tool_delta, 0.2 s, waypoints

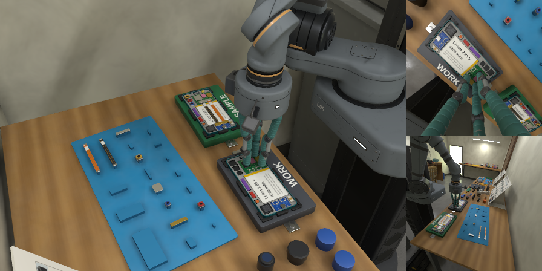R 108 608 601, 0 100 0, -91 0 -41, 20. Base. Camera 648, 0 67 74, 100 0 0

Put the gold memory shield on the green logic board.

R500500500499500501515 B500500500
